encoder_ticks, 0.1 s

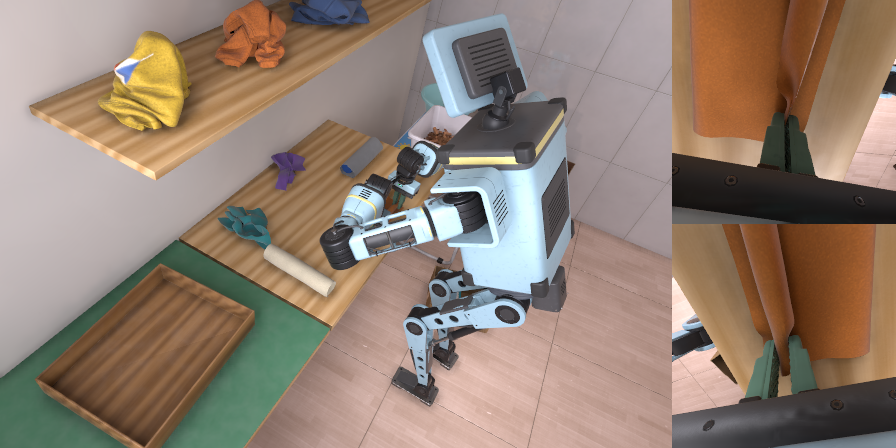R joints 63 21 -64 119 -137 111 168, 355 -64 20, 2 0 -100, 100 -3 2, 12. L joints 85 39 -85 124 59 -91 -8, 361 140 19, 1 1 -100, -100 3 -1, 2. Torso joints 397. Base. Camera -97 1198 1149, 35 -63 -69, -82 -57 10
2765,2286,1325,3401,490,3312,3956,12,3011,2496,1077,3460,2720,1014,1953,2,397,0,0,2048

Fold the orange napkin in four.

2779,2281,1340,3394,509,3323,3949,7,3025,2492,1090,3448,2746,1004,1941,0,397,0,0,2048
